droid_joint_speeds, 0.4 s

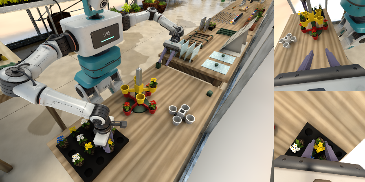R joints 99 55 -121 91 -85 67 3, 484 -350 72, 0 0 -100, 50 -87 0, 42. L joints 98 90 -110 101 -46 74 -91, 360 334 175, 0 -71 -71, -100 0 0, 54. Torso joints 323. Base. Camera 787 -501 749, -46 56 -69, 77 64 0

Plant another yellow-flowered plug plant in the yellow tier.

[0.42, 0.07, 0.02, 0.40, 0.11, 0.32, 0.33, 0.68, 0.00, 0.00, 0.00, 0.00, 0.00, 0.00, 0.00, 0.58, 0.000, 0.000, 0.000, 0.000]
